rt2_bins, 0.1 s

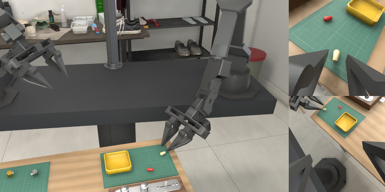R 308 -141 221, 25 61 -76, 90 -43 -5, 66. L 375 157 26, 41 -66 -63, -85 -52 0, 24. Camera 957 32 538, -86 8 -50, 10 99 -1

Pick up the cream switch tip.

0 128 128 128 128 128 128 0 129 127 126 128 128 128 162
